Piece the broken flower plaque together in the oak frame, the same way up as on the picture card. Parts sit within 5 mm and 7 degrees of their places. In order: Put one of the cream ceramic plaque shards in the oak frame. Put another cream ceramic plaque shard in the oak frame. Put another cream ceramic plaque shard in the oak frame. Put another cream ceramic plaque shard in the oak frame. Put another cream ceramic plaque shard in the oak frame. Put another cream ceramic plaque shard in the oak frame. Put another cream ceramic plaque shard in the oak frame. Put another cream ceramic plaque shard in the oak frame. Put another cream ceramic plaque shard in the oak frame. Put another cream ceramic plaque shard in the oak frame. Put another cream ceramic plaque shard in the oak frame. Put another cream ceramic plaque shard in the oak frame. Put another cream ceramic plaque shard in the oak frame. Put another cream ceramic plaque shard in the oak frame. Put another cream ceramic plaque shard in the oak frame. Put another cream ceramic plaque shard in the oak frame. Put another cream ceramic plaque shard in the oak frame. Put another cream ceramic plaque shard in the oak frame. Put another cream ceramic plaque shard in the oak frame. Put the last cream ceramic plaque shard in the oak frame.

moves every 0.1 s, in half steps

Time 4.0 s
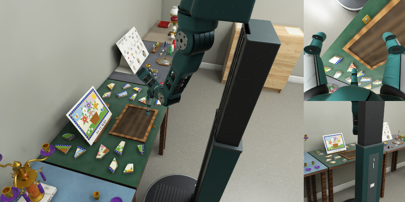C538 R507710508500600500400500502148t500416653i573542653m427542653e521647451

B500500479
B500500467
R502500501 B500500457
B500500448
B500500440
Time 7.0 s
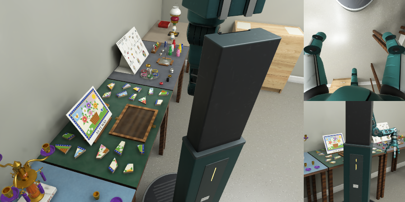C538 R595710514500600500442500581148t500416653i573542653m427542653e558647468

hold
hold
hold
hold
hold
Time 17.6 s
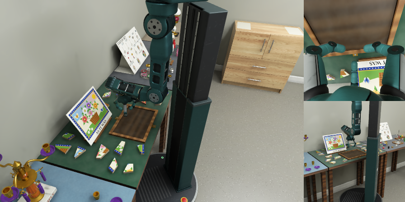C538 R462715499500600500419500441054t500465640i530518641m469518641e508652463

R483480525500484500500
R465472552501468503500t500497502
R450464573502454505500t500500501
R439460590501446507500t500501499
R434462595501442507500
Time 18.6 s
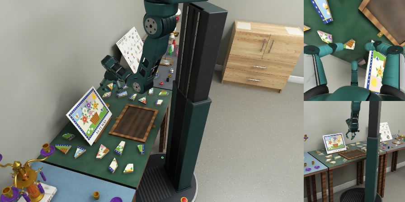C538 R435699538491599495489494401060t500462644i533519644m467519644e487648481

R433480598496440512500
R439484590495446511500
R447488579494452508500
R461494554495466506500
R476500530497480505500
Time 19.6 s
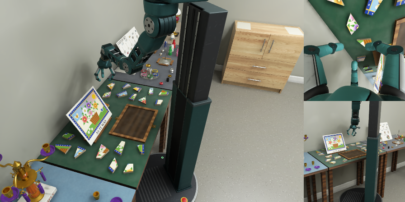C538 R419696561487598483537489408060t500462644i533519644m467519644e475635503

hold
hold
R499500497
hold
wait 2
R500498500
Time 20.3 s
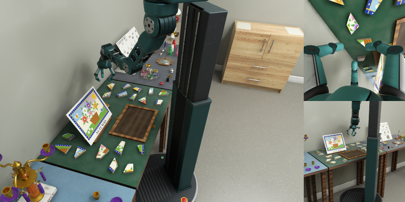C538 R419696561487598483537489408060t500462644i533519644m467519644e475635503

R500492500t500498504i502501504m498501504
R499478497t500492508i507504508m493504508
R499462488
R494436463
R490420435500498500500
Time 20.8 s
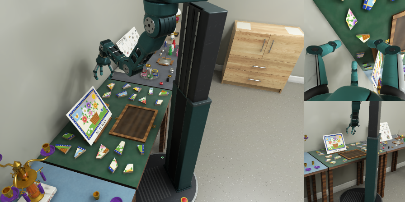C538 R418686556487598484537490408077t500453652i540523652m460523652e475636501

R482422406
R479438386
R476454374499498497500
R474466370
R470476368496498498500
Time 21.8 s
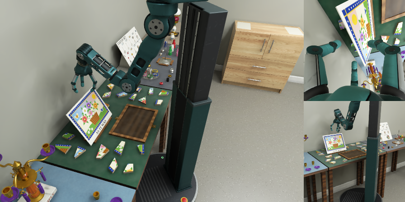C538 R404670493489598483540489409077t500453652i540523652m460523652e473644474

R460510370496498498500
R459514372496498498500
R456518375
R453520376498498499500
R449526378496498498500
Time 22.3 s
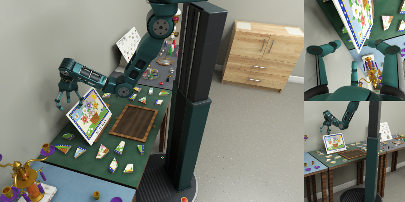C538 R393675461491598481541487410077t500453652i540523652m460523652e467642462

R448532382496498498500
R443540386496498498500
R440546392
R439552407496498498500
R441556421
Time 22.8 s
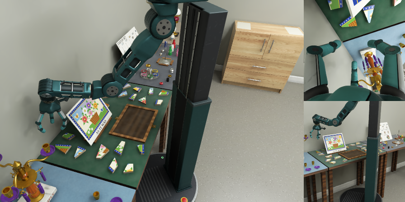C538 R380685436493598480542484411077t500453652i540523652m460523652e455633449

R450554443498500499500
R461548462498500499500
R474536480
R487522491
R495512497
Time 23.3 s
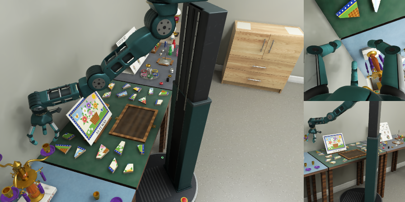C538 R371696426494597478542483411077t500453652i540523652m460523652e442619443

hold
R500500500
hold
hold
R500506500e500506500
R500518500e500518500
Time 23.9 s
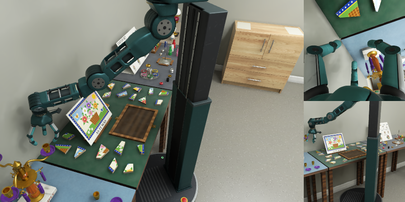C538 R371697426494597478542483411077t500453652i540523652m460523652e442618442

R500534500e500532500
R500548500e496538500
R500556500e494536499
R500552500e494534499
R500542500e498538499
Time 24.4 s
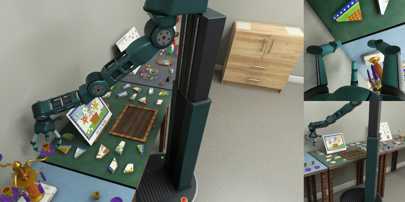C538 R371709426494597478542483411077t500453652i540523652m460523652e441627442

R500538500e498538499
R500540500e500540500
R500538500e500544500
R500540500e502544501
R500540500e500542500
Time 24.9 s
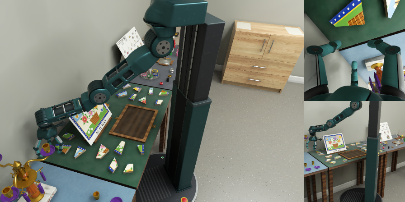C538 R371719426494597478542483411077t500453652i540523652m460523652e441637442

R500540500e500542500
R500532500e504548502
R500520500e505542503
hold
hold
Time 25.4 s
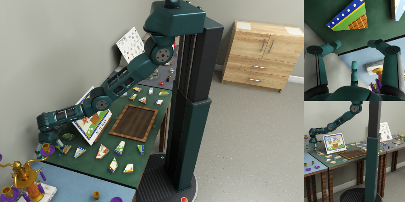C538 R371725426494597478542483411077t500453652i540523652m460523652e442647442

hold
hold
R501500503
R506498519499506493500
R513498536496512487500
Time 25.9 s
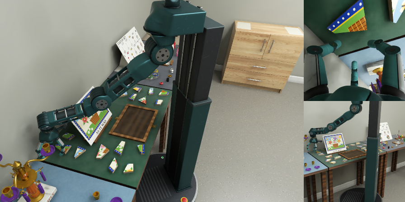C538 R372724428496597478539481410077t500453652i540523652m460523652e442647443

R517496542496514487500
R517496538496512487500
R512496529498508490500
R508496524499504493500
R515500532497502492500
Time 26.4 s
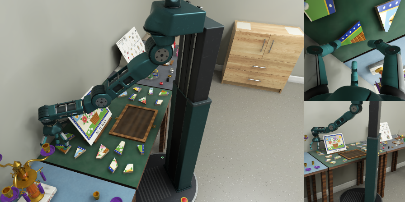C538 R375724436503597475530475408077t500453652i540523652m460523652e441648448

R520498546496502489500
R524498555496502487500
R525498557496502487500
R527498558496504487500
R526498556498504486500
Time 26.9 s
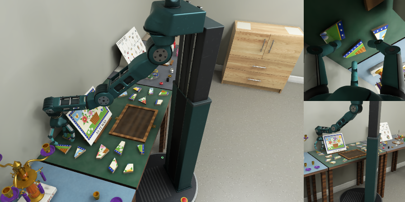C538 R382723450513595471524469408077t500453652i540523652m460523652e443652456

R523498552497504487500
R518498545496502489500
R513500531497502492500
R508500520
R504500509501500498500
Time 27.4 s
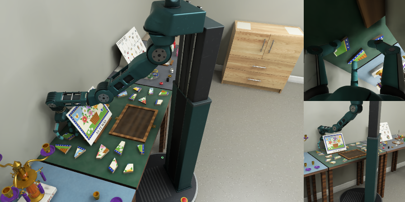C538 R386723459519593469520465408077t500453652i540523652m460523652e443652462

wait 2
R500500500
hold
R500504500
R500508500
R500514500
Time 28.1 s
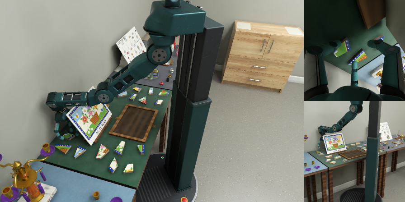C538 R386724459520593470521466408077t500453652i540523652m460523652e443652462

R500516500
R500516500
R500512500
R496508489
R493504479
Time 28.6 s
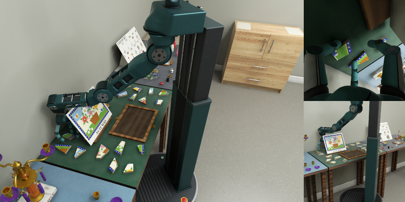C538 R386727458520593470521466408077t500453652i540523652m460523652e442651462

R492500471
R492498476
R497494487
R500488500t500503500i498499500m502499500
R501476503t500508493i493496493m507496493
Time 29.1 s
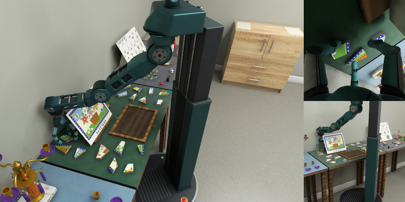C538 R384726454520593470521466408077t500453652i540523652m460523652e440649459

R501468503t500511488i490494487m510494487
R502476501t500511486i490495488m509495488
Rt500510496i493496498m507496498
Rt500498502i500500498m500500498
Rt500498500i499499496m501499496
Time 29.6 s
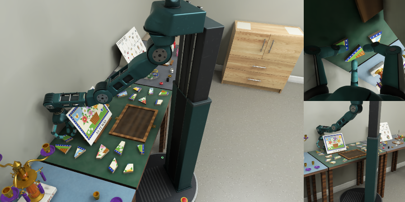C538 R385721454520593470521466408048t500468642i528516642m472516642e442651460

Rt500498497
Rt500504495i499499499m501499499
Rt500500499i500500499m500500499
R498498499t500500499i499500499
R498496499t500500501i497498497m503498498
R495494497503496499500t500501502i500500502m500500502
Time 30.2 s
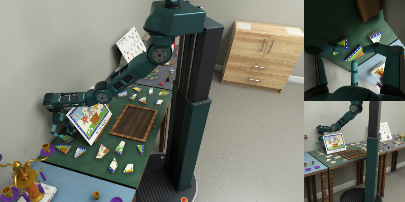C538 R384721454520593470521466408047t500467638i527515636m473516636e442650460

R492496494504488500500t500494510i506503510m494503510
R487500478507470504500t500488513i513508516m488507515
R489508459511452505500i509505511m492505510
R497512445513444506500i508504507m493504507
R509514442511444505500t500497502
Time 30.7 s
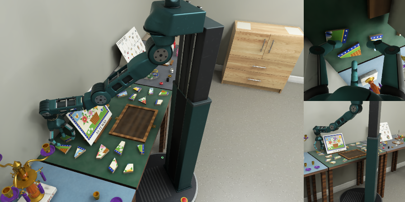C538 R383722446525596485552474418072t500456653i539522652m462522651e440648453

R514512454506456505500t500499500
R513508471504472504500t500498500
R507504486501486503500
hold
hold
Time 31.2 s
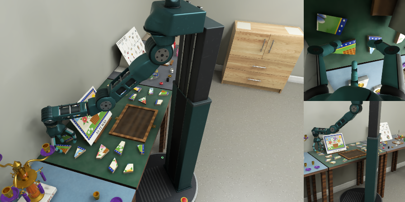C538 R385724441524597492567477429076t500454653i540523653m460523653e445653448

hold
R502506501500502500500
R502510501
R500514500
R498516499
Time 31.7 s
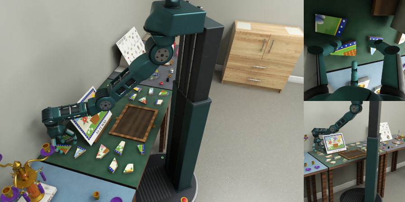C538 R385726441524597492566477429076t500454653i540523653m460523653e445652448

R500516500
R500512500
R502506496
R504504493
R506502483
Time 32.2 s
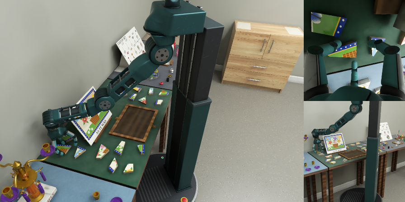C538 R385728440524597492566477429076t500454653i540523653m460523653e445652448

R507500477
R510500471
R510500471
R512500472
R510498471
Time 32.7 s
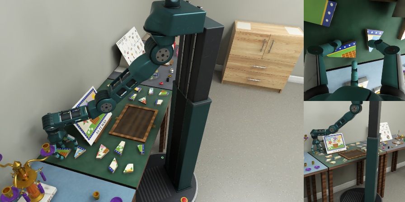C538 R388728433524597492566478429076t500453653i540523653m460523653e446652445

R509500473
R506500479
R505500485
R505498491
R501494498
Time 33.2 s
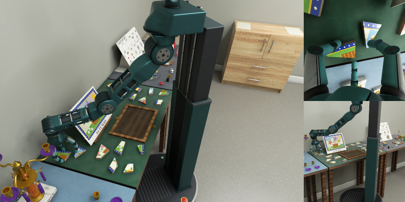C538 R389728428524597492566478428076t500453653i540523653m460523653e447652442

R498488504t500503499i498499499m503498498
R498476504t500508492i493496491m507496490
R501470503t500512488i490494487m510494486
R502476501t500511487i491495488m508495489
Rt500509496i493496498m506496498
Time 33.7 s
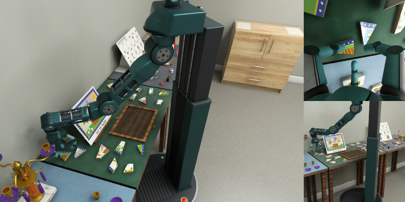C538 R389723429524597492566478428051t500467640i529517640m471517640e448654443

Rt500497502i499500498m500500498
Rt500498499i499499496m501500496
Rt500499496m500500496
Rt500503494
Rt500504499i496498498m504497498
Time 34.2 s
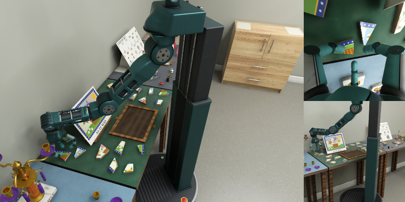C538 R389723429524597492566477429047t500467637i527516636m472516637e448654443

R500498500t500499501i501500500m499500500
R498494499t500499501i502501502m498501502
R490486497501504503500t500498500
R481474493500508509500
R463464488499526515500
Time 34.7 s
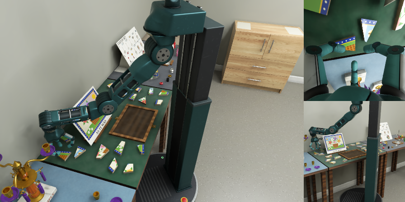C538 R386719428520598491564480426050t500467638i529516638m471517638e448653442

R450458484498546521500
R447460485497562523500
R459470488496568521500
R471480492494570517500
R480486495491572513500
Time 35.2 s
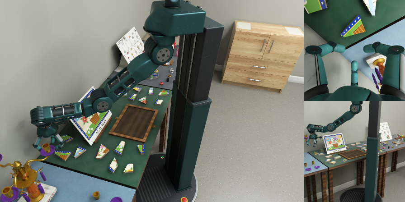C538 R375711425495598483518484403050t500466638i529517638m471517638e443647440

R486488497490572511500
R489492499489572508500
R491494500487572507500
R496498500487572504500
R497498501486574502500
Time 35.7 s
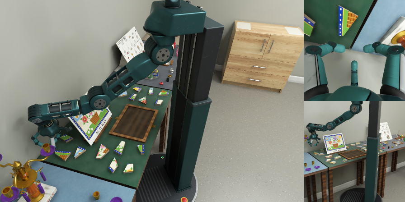C538 R372710424477596482458474413050t500466638i529517638m471517638e440644441

R499500502486576497500
R502504501485578495500
R504506502486578493500
R503506504484576492500
R504506504484576492500
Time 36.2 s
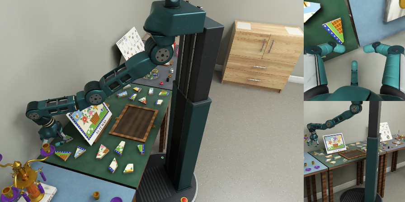C538 R373711425472595487412469463050t500466638i529517638m471517638e436639443

R504506504484576492500
R507508504484576492500
R507508504481576493500
R509510505481576493500
R509512505482574491500
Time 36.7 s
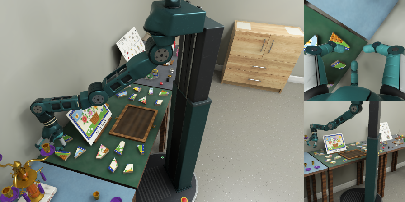C538 R375713426471596493408475531050t500466638i529517638m471517638e438644449

R509514505484574487500
R509514505485572486500
R509514505487568487500
R510516503488568487500
R510516503489568486500
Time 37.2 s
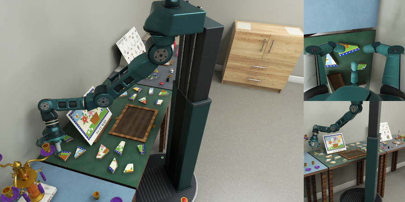C538 R377717427480598497442491581050t500466638i529517638m471517638e443651453

R512516504489570486500
R511516505490572488500
R513518505490576488500
R513518505490578488500
R514518503493576487500
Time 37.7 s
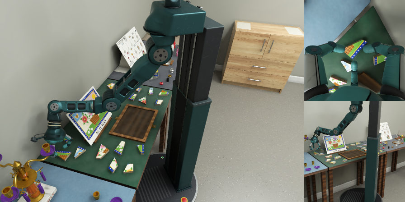C538 R380721428490599498504502600050t500466638i529517638m471517638e451660456

R513520505496574489500
R513520502497572492500
R514520503497570492500
R513520502497564492500
R512520504499558493500
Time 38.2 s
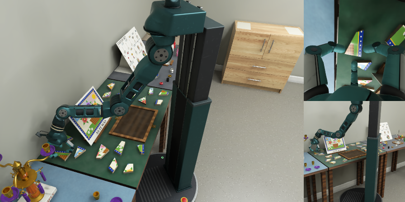C538 R384726429498600499560502580050t500466638i529517638m471517638e460666455

R508518502501544494500
R506512501502528496500
R503506499501514498500
hold
hold
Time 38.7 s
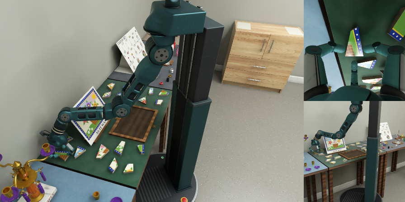C538 R385728429500600500574500567050t500466638i529517638m471517638e462668454

R500506500
R499514502
R499520502
R500520500
R500516500
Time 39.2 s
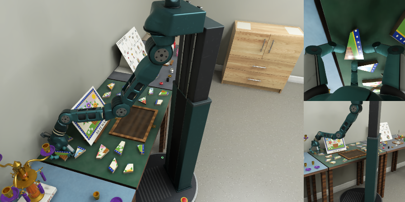C538 R385732429500600500574500567050t500466638i529517638m471517638e462667454

R500510500
R500504500
hold
Rt500504498i498499498m502499498
Rt500506498i496498498m504498498
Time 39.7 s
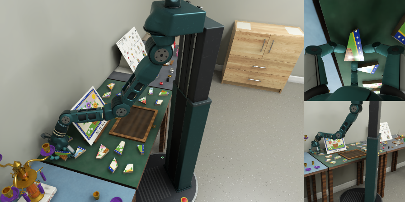C538 R385733429500600500574500567047t500468637i528516637m472516637e462667454

Rt500505499i496498499
Rt500502500i497498500m503498500
Rt500496502i499500500m501499500
Rt500499500i496497498m505497498
Rt500501499i495497497m506497497
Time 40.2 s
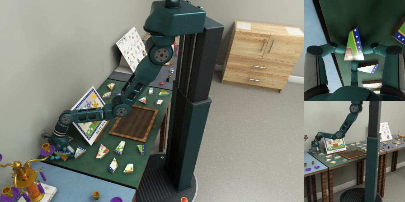C538 R385733429500600500574500567041t500469637i525514636m476514636e462667454

Rt500502499i496498498m504498498
Rt500505497i493496497m506497498
Rm507496497
Rt500506497i492495497
Rt500507497i491495496m508495497
Rt500507496i490494495m509495496
R500498500t500508496
R500480500i489493494m510494495
R501460498
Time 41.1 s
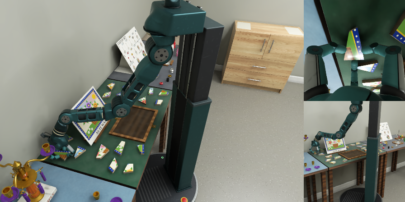C538 R385731429500600500574500567041t500469637i524514637m477514637e462667454

R505446489t500509495i488493493m511493494
R516442477t500510495i487492493m512493493
R539434459
R564426449
R590428473497502501500
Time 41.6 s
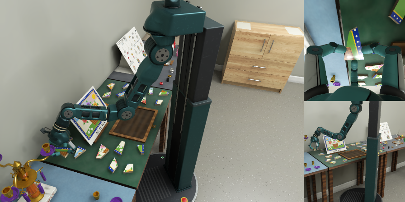C538 R394714421499600500574500567041t500469637i524514637m477514637e468670452

R608436512497506501500
R613450555498510499500
R606462583500512500500
R598476599501514498500
R594484606501516498500
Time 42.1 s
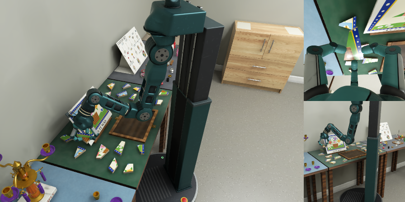C538 R421703437498600499580502560041t500469637i524514637m477513637e490679460

R591490609501520498500
R589494612500522500500
R588500614501526498500i487492491
R588504614501530498500
R589508612501534498500
